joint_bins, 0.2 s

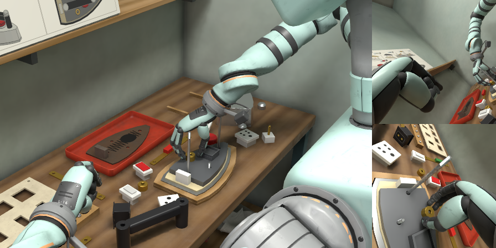R joints 107 80 -112 125 -131 33 -140, 482 -190 48, 0 -1 -100, 78 63 -1, 22, tips 12 22 104, 20 56 105, 5 57 105. L joints 33 79 -35 125 13 24 47, 450 130 166, 33 -78 -53, -20 49 -85, 0, tips 18 -37 67, 15 -39 104, 5 -37 62. Torso joints 173. Base. Camera -43 596 650, 49 -72 -49, -82 -58 3

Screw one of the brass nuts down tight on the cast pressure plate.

128 129 127 127 133 123 121 71 128 128 128 128 128 128 128 128 128 128 128 128 128 128 128 128 0 128 128 128 128 128 128 128 128 128 128 128 128 128
